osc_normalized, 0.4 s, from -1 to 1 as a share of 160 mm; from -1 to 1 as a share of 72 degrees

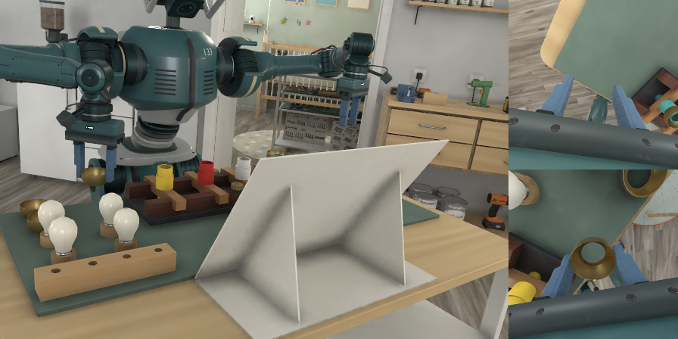R 300 -302 88, 1 0 -100, -71 -71 0, 56. L 362 386 190, 0 0 -100, 34 -94 1, 56. Base. Camera 1290 -630 444, -76 58 -30, 58 81 10

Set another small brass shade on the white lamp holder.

[0.076, 0.391, 0.343, 0.000, 0.000, 0.000, 0.16, 0.000, 0.000, 0.000, 0.000, 0.000, 0.000, -0.01, 0.000, 0.000, 0.000]
